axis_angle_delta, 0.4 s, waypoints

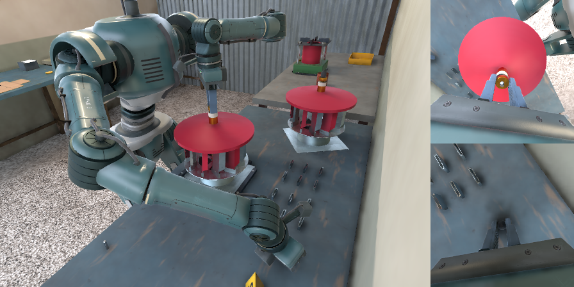R 586 -209 17, 15 40 -90, 94 -35 0, 16. L 282 -1 257, 1 0 -100, -67 74 0, 27. Base. Camera 663 -596 561, -46 72 -52, 86 51 -6

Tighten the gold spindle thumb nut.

right position: 0.0 0.0 0.0; rotation: -0.08 -0.29 0.95 0.4; gripper: 0.0
left position: -0.4 0.0 0.0; rotation: 0.00 0.00 -1.00 52.8; gripper: 2.3
